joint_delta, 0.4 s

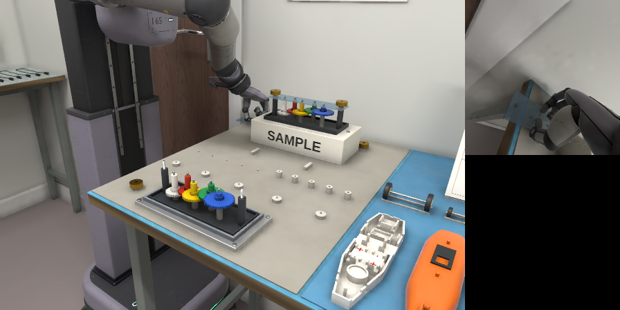R joints 84 -10 53 110 -155 -58 83, 268 207 1, 16 -7 -98, 42 91 1, 4, tips 14 27 90, 15 52 91, 5 36 62, -8 34 55. Torso joints 788. Base. Camera 822 -649 342, -55 73 -40, 80 60 0

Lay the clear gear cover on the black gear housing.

R524512509512526529477521t499485501i497515501m500500500r500500499 B500500500
